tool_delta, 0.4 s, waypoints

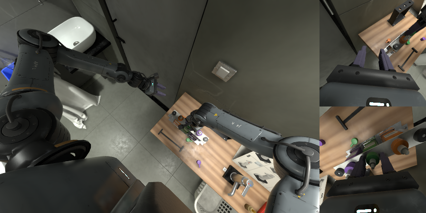R 194 772 132, 0 100 0, -52 0 85, 44. L 22 698 337, 74 67 -2, -2 0 -100, 38. Base. Camera 1813, 0 95 32, 100 0 0

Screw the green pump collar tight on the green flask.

R500500500500500500486 B500500500
